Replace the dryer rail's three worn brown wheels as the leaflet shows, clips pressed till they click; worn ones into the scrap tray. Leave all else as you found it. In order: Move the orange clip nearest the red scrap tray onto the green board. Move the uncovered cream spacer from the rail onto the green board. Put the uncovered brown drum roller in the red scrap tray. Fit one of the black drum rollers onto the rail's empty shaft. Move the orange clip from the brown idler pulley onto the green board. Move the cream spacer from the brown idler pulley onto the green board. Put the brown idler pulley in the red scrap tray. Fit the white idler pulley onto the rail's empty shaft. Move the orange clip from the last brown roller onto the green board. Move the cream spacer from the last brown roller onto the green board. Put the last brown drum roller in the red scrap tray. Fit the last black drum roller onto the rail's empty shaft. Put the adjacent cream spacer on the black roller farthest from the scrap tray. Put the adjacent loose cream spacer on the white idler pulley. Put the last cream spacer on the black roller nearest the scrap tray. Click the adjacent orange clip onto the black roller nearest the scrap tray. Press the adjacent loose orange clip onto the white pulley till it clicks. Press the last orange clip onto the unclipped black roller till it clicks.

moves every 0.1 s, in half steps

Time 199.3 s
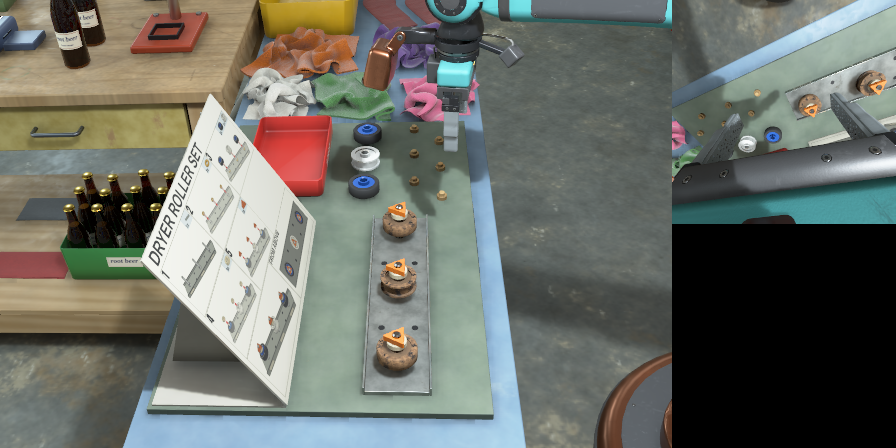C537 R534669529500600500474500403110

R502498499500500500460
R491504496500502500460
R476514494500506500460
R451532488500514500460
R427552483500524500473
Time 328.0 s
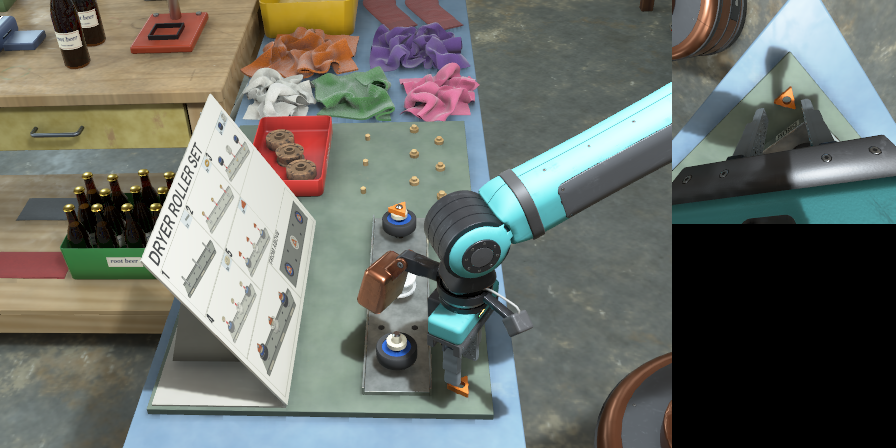C537 R525710438500600500443501418043

hold
hold
hold
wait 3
R502498503
hold
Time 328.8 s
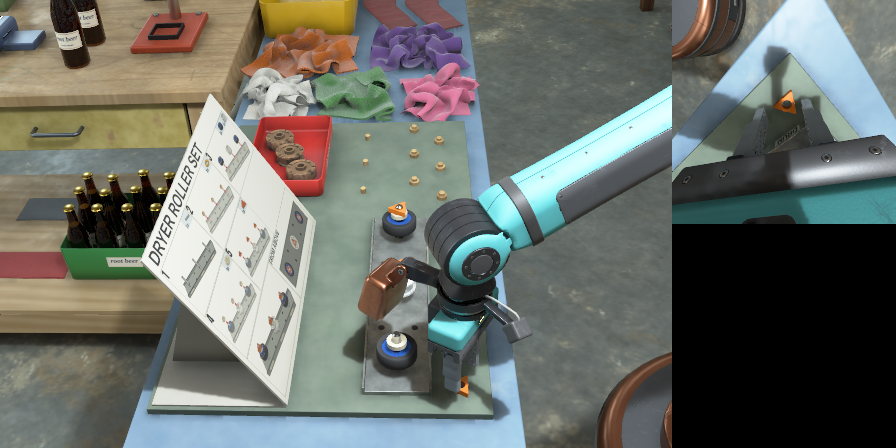C537 R525712439500600500443500418043

hold
R503498500
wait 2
R503508500500502500500
R503518500
R501524502
R500522500
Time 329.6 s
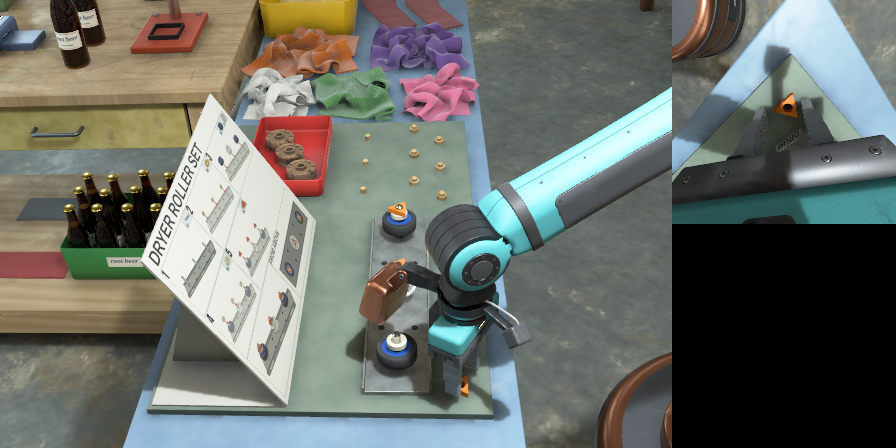C537 R526715439500600500442500419043

R500514500
hold
hold
hold
R503498500498500501460
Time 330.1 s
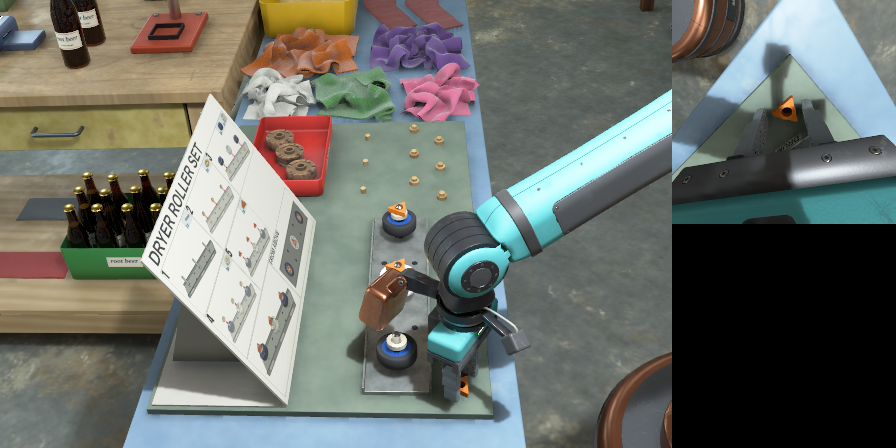C537 R525717439500600500442500419043

R503498500498500501460
R503498500500500500469
hold
R501498502
hold
hold
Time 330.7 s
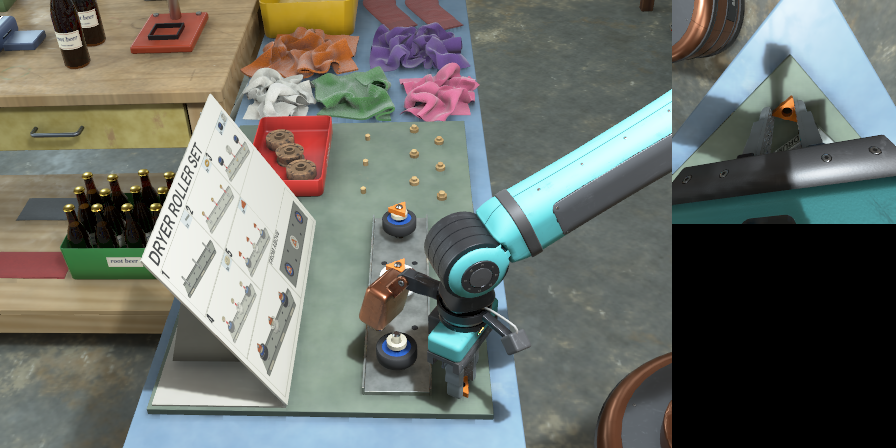C537 R525717439500600500442500419028

R501474502
R500450503
R489422508
R474410516
R451416528
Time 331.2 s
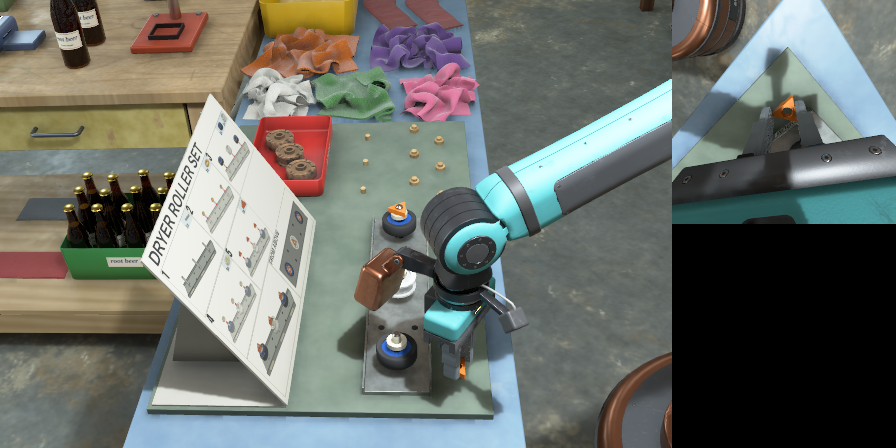C537 R523707440500600500442500419028

R432430536
R417454542
R414472544
R429490538
R451500528
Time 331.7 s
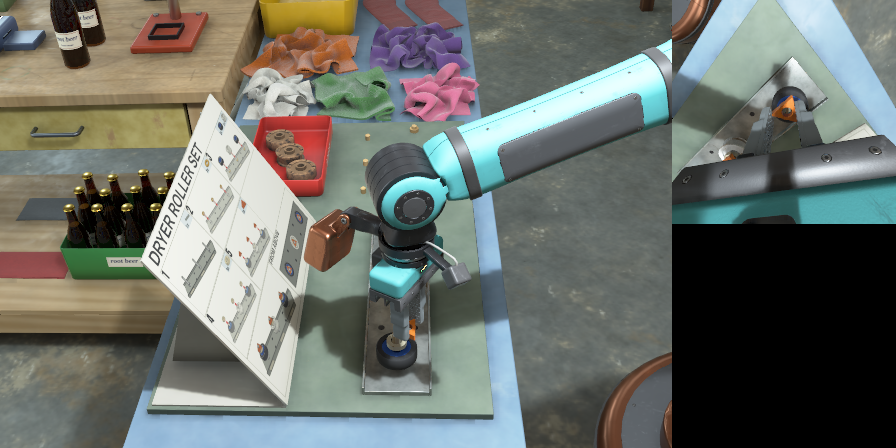C537 R507697448501600500442500419028

R476504515
hold
hold
hold
R504508502
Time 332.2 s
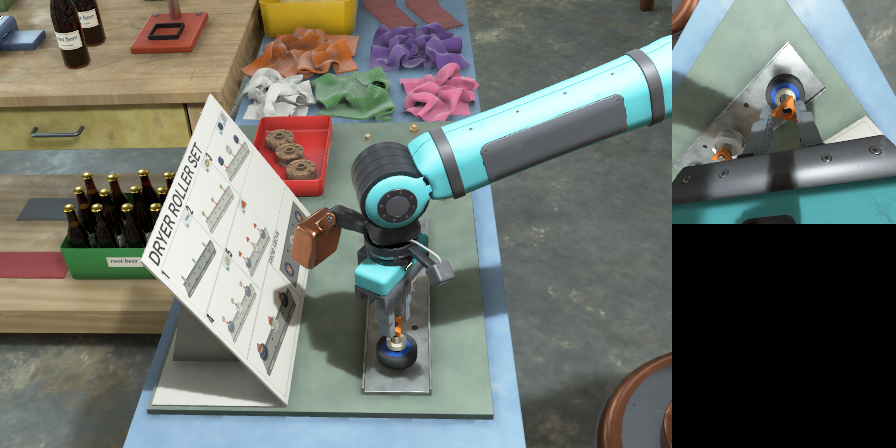C537 R503698450500600500442500419028

R506516501500502503500
R506524501
R506526501
R503528500500500500500
R503530500
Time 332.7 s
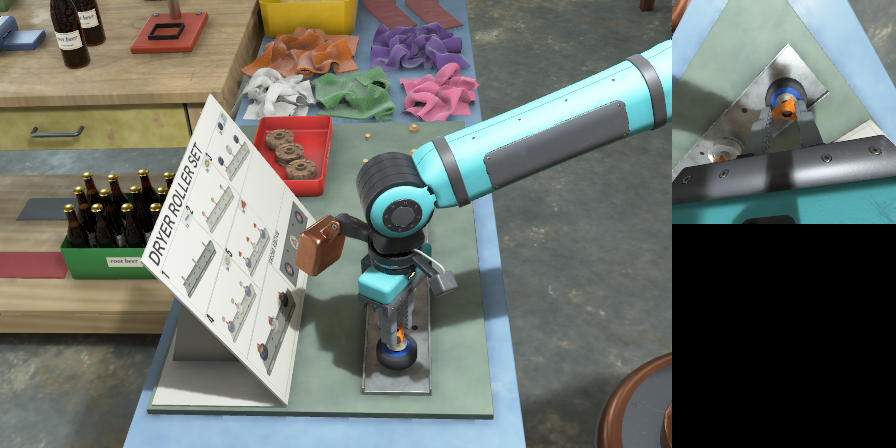C537 R504702450499600499441499419029

R501526502
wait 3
R503506500
R503500500
R503498500
hold
hold
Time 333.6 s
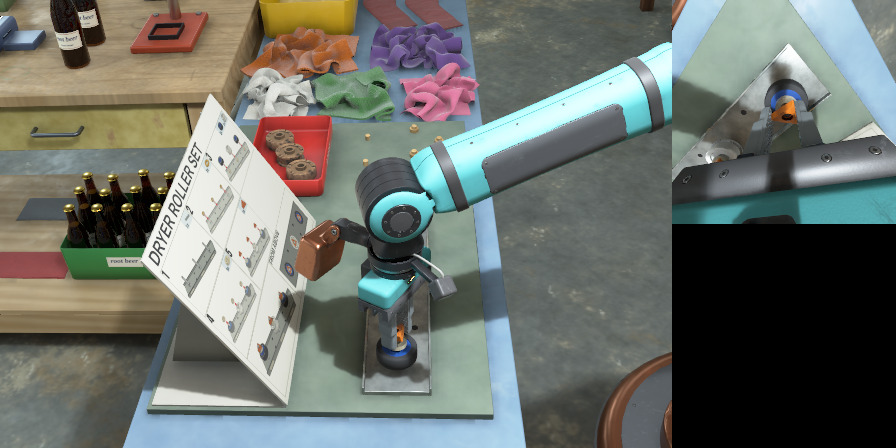C537 R504703450500600500441500419028

R501498502500500500512
hold
hold
hold
R503496500
R503488500
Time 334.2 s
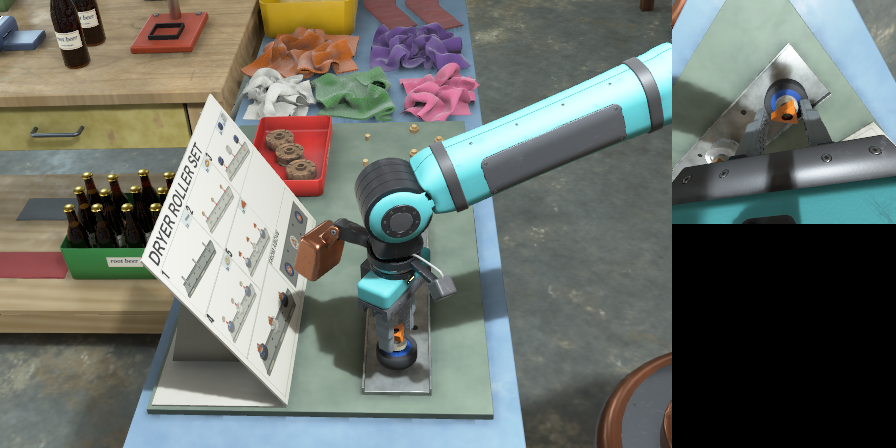C537 R504703450500600500441500419040

R503478500
R502476499
R499480496
R499486496
hold
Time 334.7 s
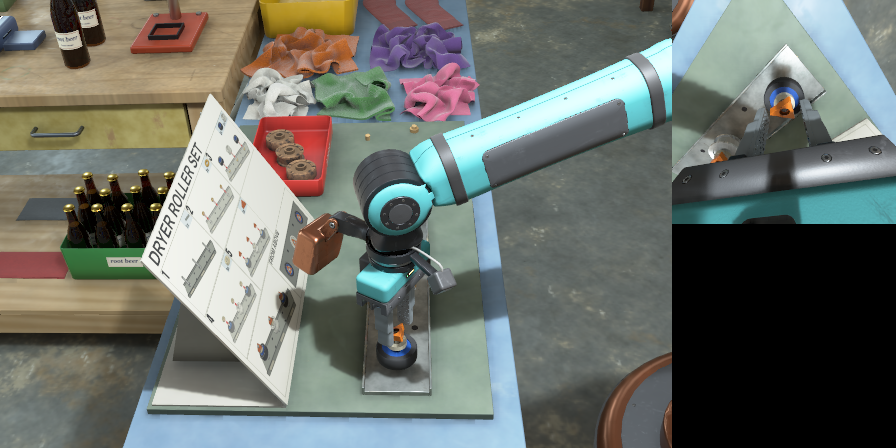C537 R504700449500600500441500419040

hold
R501498502
R501498502
R501498502499500498503
R504498502491500491500
R504500502484502482500
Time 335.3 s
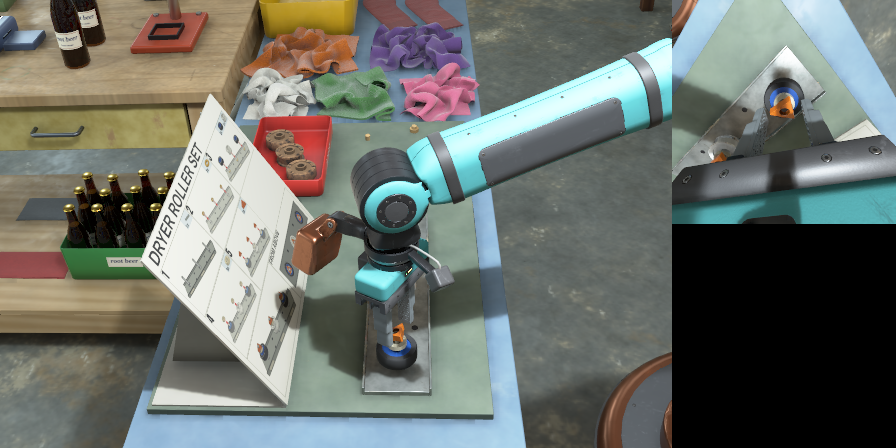C537 R504700449503600497441499419043

R504502502477502475500
R504504502474502472500
R505502504473500471500
R505500504476500473500
R504498505485500481500
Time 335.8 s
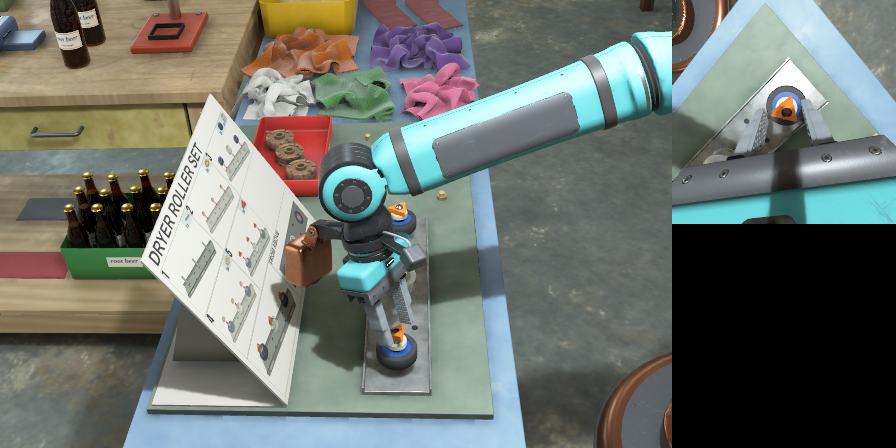C537 R504701449523595479440497420043

R503498503492500491500
hold
hold
hold
R503498500500500500460
R503496500500500500460
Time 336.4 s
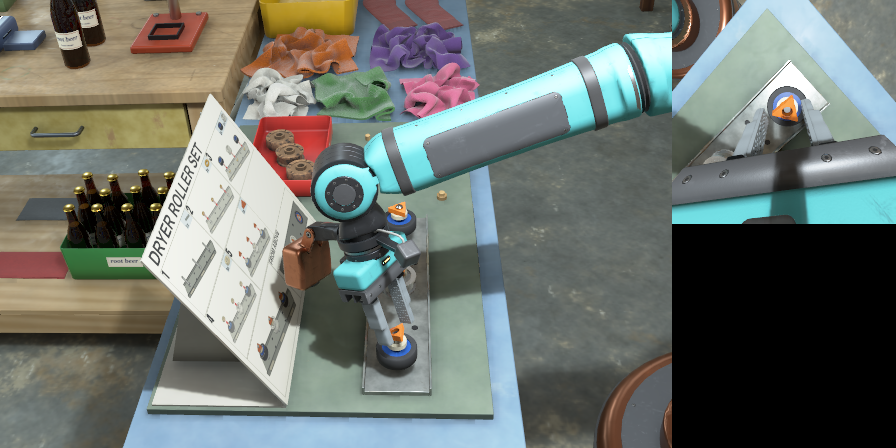C537 R504701449525594478440497420035

R503496500500500500465
hold
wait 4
R503498500505500506500
R503496500510500512500
R503496500515500519500
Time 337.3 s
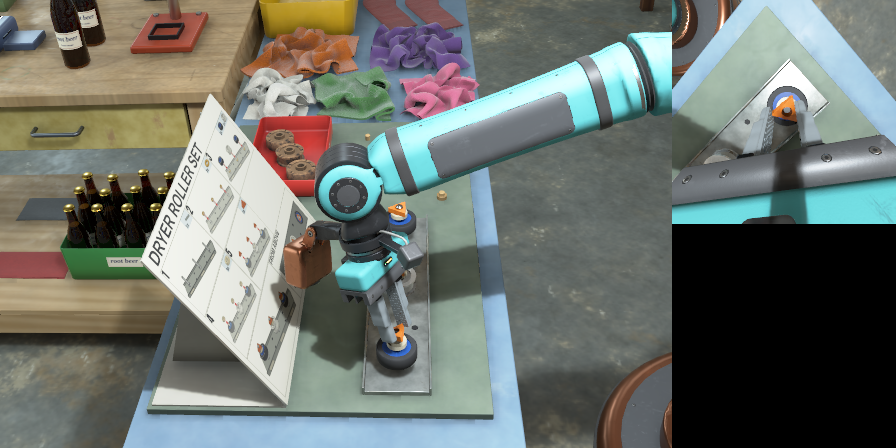C537 R504701449522596481440497420028

R503496500518500522500
R501498502522500524500
R501496502523500525500
R501494502520500522500
R502494499516500521500
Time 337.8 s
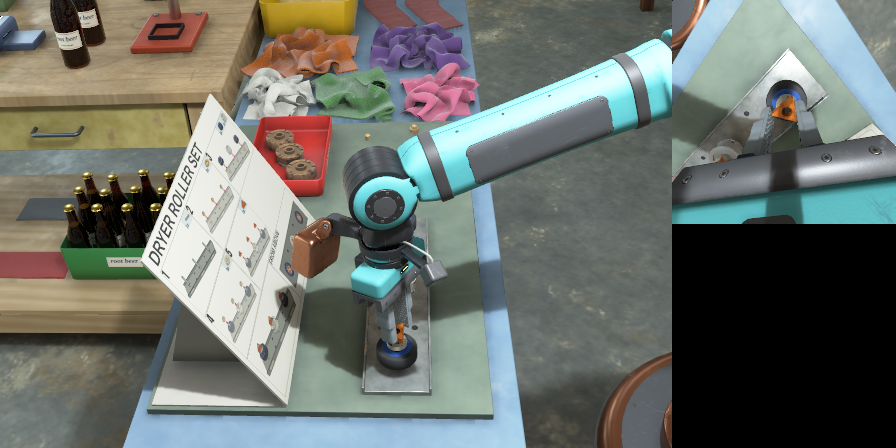C537 R504701449505600495441500420028

R503496500
R503496500505500506500
R501498502
hold
hold
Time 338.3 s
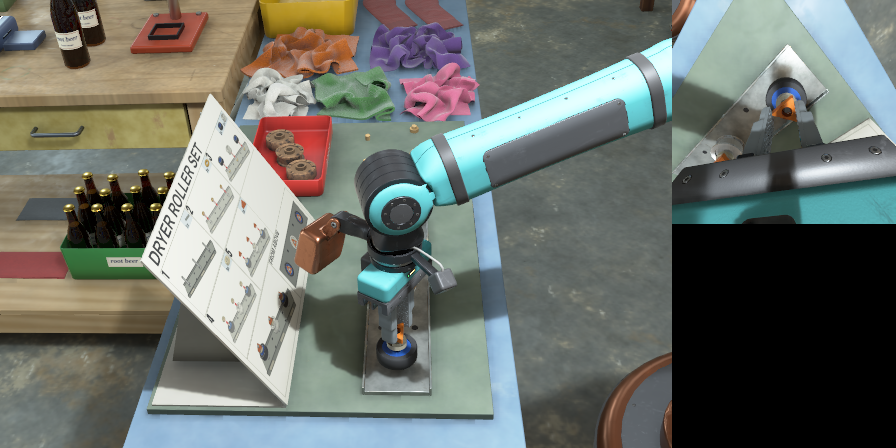C537 R504700449500600500441500420028

R503508500
R504516502
R504524502
R501522502
R501520502
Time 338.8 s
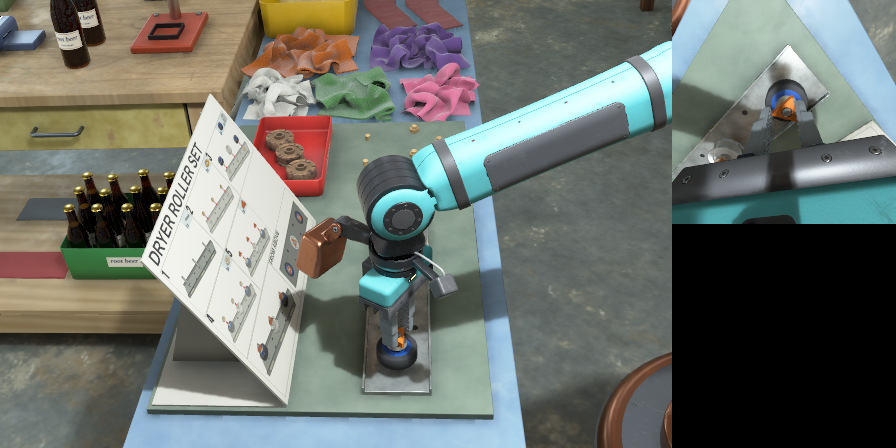C537 R504703449499600500441499420028

hold
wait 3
R503502500
R503494500500502500500
hold
R503492500
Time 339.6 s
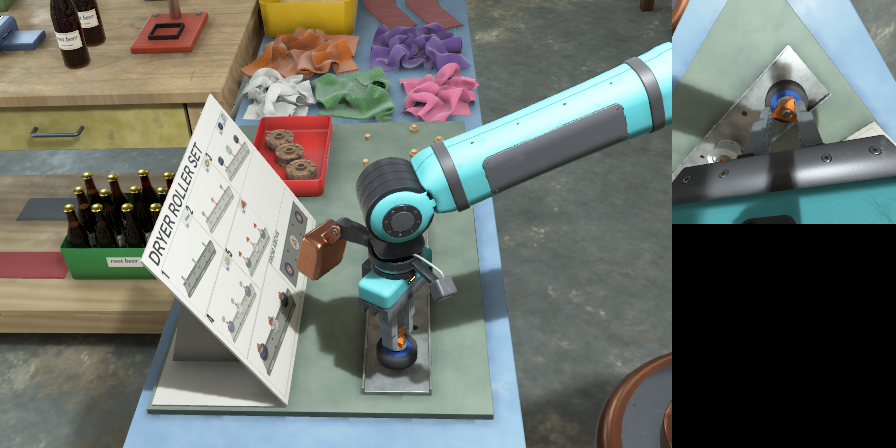C537 R504703449500600500440500420028

hold
hold
R503496500500500500500
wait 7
R503498500500500500540
R503498500500500500540
R501498502500500500536
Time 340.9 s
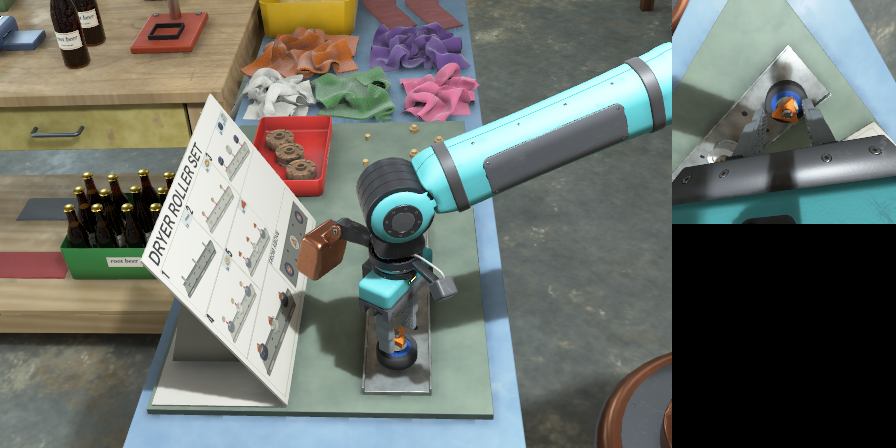C537 R504703449500600500440500420056

R501498502
R501492502
R503476500
R503454500
R506428501
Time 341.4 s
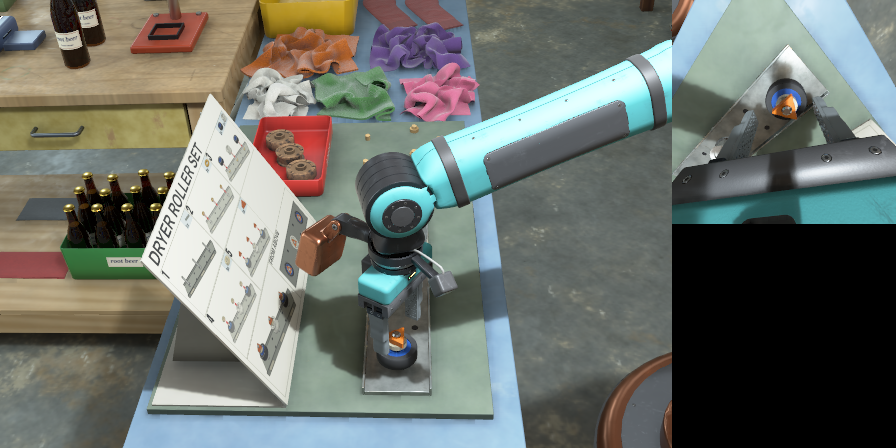C537 R504700449500600500440500420070

R513406500
R524396499
R539400499
R550420497
R553438498
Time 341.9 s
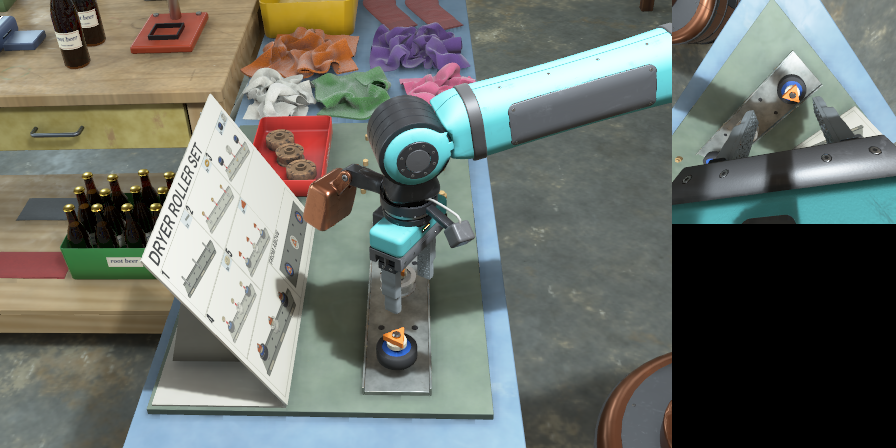C537 R510680449499600500440500420070

R548460497
R536474498
R522486499
hold
hold
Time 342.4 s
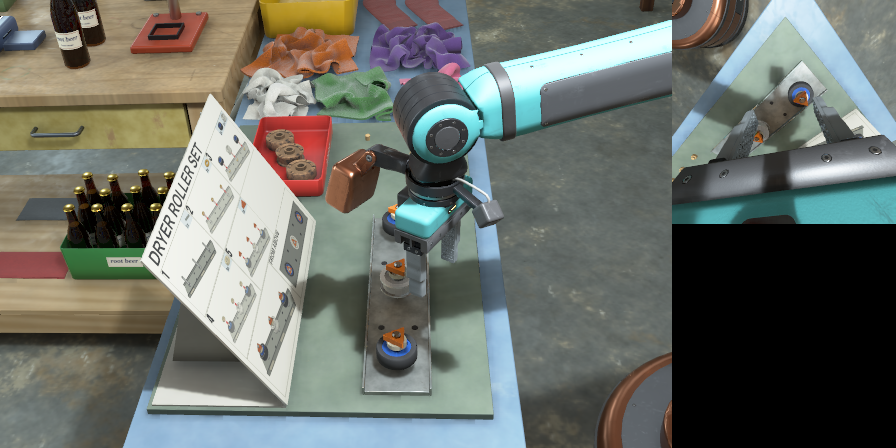C537 R517675448500600500440500420070

R503498500
hold
hold
hold
hold
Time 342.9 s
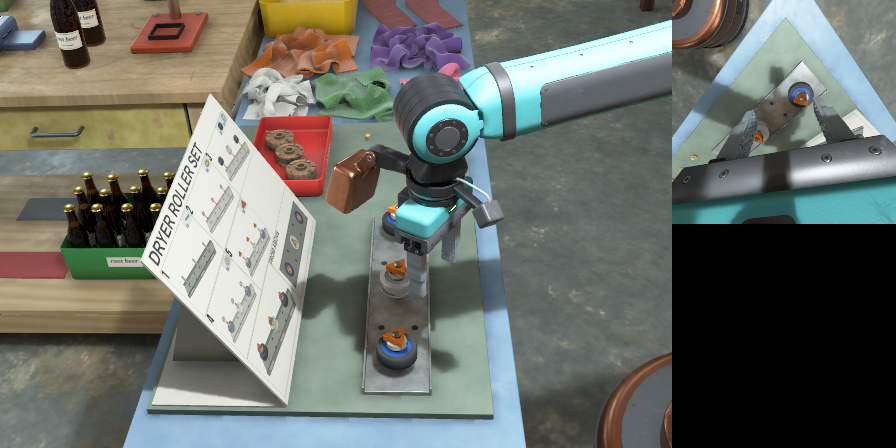C537 R517675448500600500440500420070

hold
hold
hold
hold
hold
